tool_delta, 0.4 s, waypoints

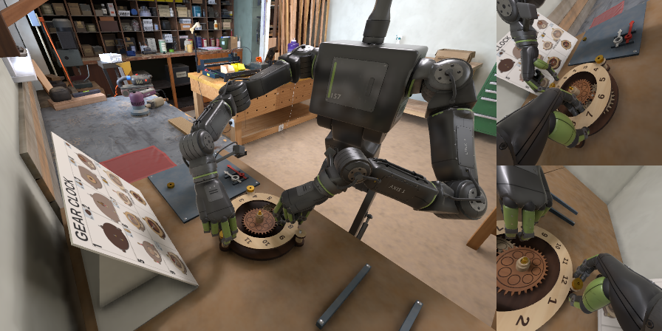R -54 455 397, 1 100 0, 46 -1 -89, 31, tips 15 24 125, 24 70 125, 6 71 126, -10 40 66, -22 39 60. L 127 467 449, -2 100 0, 100 2 -6, 26, tips 16 -26 124, 24 -67 125, 5 -68 125, -10 -43 56, -22 -42 51. Base. Camera 1362, 1 54 84, 100 -2 0

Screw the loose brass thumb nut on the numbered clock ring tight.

R500502500500500500498t500501500i500499500m501498499r500501500l500500500 L500500500500500499485t505483495i498508498m500508498r500500500l500500500
